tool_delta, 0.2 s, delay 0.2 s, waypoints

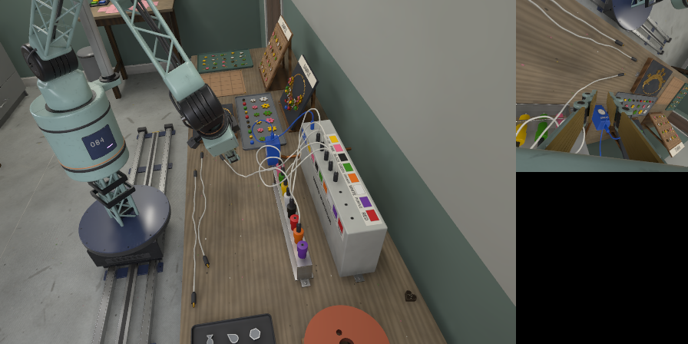R -132 696 888, 9 84 54, -34 -48 81, 26. Camera 844, -4 66 75, 100 7 0

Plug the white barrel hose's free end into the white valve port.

R510545538507526421500
